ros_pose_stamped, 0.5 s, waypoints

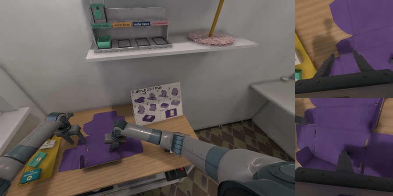R 542 114 15, 3 41 -91, -6 -91 -41, 0. L 655 321 42, -2 -5 -100, -18 -98 5, 72. Base. Camera 133 -25 819, 71 -22 -67, -30 -96 0
right_pose: {position: {x: 0.5423, y: 0.1135, z: 0.0152}, orientation: {x: -0.977, y: 0.033, z: -0.007, w: 0.210}}
right_gripper: {position: 0.0000}
left_pose: {position: {x: 0.6546, y: 0.3205, z: 0.0418}, orientation: {x: 0.996, y: -0.088, z: -0.007, w: 0.026}}
left_gripper: {position: 0.0720}
base: {forward: 0.0000, left: 0.0000, turn_left: 0.000}

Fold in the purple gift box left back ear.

right_pose: {position: {x: 0.5409, y: 0.1140, z: 0.0033}, orientation: {x: -0.978, y: 0.033, z: -0.006, w: 0.208}}
left_pose: {position: {x: 0.6675, y: 0.3160, z: 0.0110}, orientation: {x: 0.995, y: -0.095, z: -0.002, w: 0.018}}
